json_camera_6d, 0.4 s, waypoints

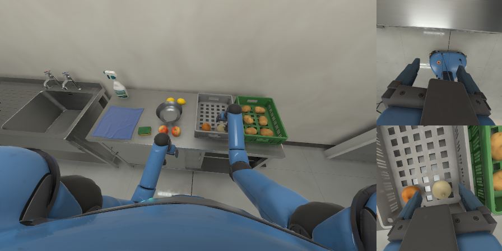R 259 -34 898, 4 22 98, 100 8 -6, 94. L -123 182 808, 2 49 87, 98 18 -12, 94. Camera 1759, 0 -57 -82
{"right": {"position": [0.259, -0.034, 0.898], "rotation": [0.091, -0.973, 0.213, 0.995, 0.080, -0.060], "gripper": 0.094}, "left": {"position": [-0.123, 0.182, 0.808], "rotation": [0.218, -0.850, 0.479, 0.976, 0.182, -0.121], "gripper": 0.094}}

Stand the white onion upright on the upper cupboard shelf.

{"right": {"position": [0.261, 0.025, 0.979], "rotation": [0.091, -0.973, 0.213, 0.995, 0.080, -0.060], "gripper": 0.094}, "left": {"position": [-0.123, 0.181, 0.808], "rotation": [0.218, -0.850, 0.479, 0.976, 0.182, -0.121], "gripper": 0.094}}
